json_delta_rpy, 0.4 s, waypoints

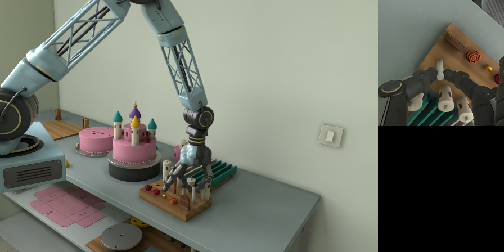R 621 -130 100, 0 0 -100, -76 65 -1, 6, tips 0 -17 174, 30 105 172, 0 12 176, -30 107 171. Base. Camera -15 -955 658, 56 77 -29, 82 -57 6

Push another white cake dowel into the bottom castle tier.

{"arm": {"position": {"x": -12.4, "y": 11.9, "z": 63.6}, "grip": 0.00, "thumb": {"thumb_x": 0.0, "thumb_y": 18.7, "thumb_z": -8.6}, "index": {"index_x": 0.0, "index_y": -3.2, "index_z": 0.9}, "middle": {"middle_x": 0.0, "middle_y": -28.7, "middle_z": -15.0}, "ring": {"ring_x": 0.0, "ring_y": -6.3, "ring_z": 3.0}}}
